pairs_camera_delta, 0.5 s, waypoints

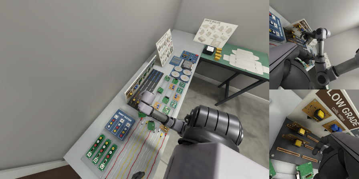R 92 98 767, 38 51 77, -52 -57 63, 45, tips 15 4 124, 24 83 119, 5 44 75, -11 40 66, -27 37 60. L 51 448 390, 92 -39 -1, 28 69 -67, 96, tips 15 12 123, 26 -105 124, 5 -106 125, -16 -106 122, -40 -102 103. Base. Head -57 57. Camera 805, 0 -54 -84

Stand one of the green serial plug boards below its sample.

R: position x=+32 y=+34 z=+32 rotation rx=+14.0 ry=+36.2 rz=+20.7 grip=-24 thumb thumb_x=+0 thumb_y=+18 thumb_z=-16 index index_x=-1 index_y=-14 index_z=-9 middle middle_x=+0 middle_y=+0 middle_z=+0 ring ring_x=+0 ring_y=+0 ring_z=+0 little little_x=+0 little_y=+0 little_z=+0 | L: position x=+0 y=+0 z=+0 rotation rx=-0.1 ry=-0.1 rz=+0.0 thumb thumb_x=+0 thumb_y=+0 thumb_z=+0 | base forward=+0 left=+0 turn_left=+0.0
